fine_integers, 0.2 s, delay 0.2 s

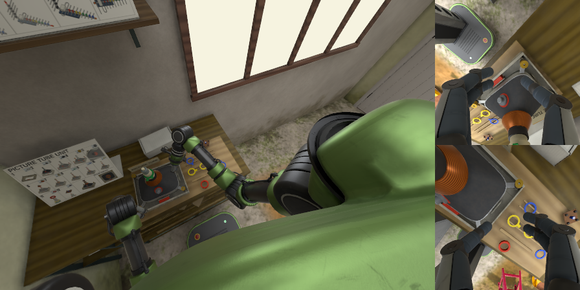R 489 20 992, 21 11 -97, 71 -70 7, 53, tips 0 -35 145, 12 34 146, -12 35 146. L 349 271 983, 0 -1 -100, 76 65 0, 46, tips 0 31 145, 12 -31 147, -12 -31 146. Base. Camera 94 -29 1730, 47 -23 -85, -43 -90 0
48861,1999,99152,-28563,-12058,-3645,5274,0,-3537,14509,1152,3442,14629,-1151,3453,14643,34871,27062,98292,13142,28521,-87,4559,0,3148,14489,1151,-3149,14658,-1152,-3093,14618,0,0,0

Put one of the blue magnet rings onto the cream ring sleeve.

54101,-4401,91615,-26832,-16960,-4652,5301,0,-3563,14512,1151,3396,14639,-1151,3489,14651,34877,27063,98285,13152,28511,-80,4571,0,3154,14484,1151,-3139,14665,-1152,-3149,14605,3,-3,-3
